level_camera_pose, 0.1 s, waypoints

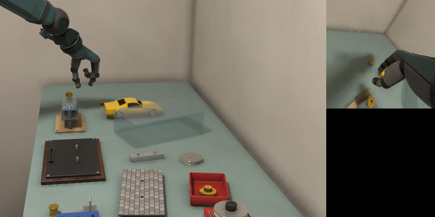R -231 414 1432, -10 99 11, 79 1 62, 15, tips 15 26 124, 16 68 126, 6 43 73. Base. Camera 512, 1 32 95, 100 -3 0
R442604608490599511579501562015t500500500i500500500m500500500 B500500500

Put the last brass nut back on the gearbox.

R451611620490599511578501562014
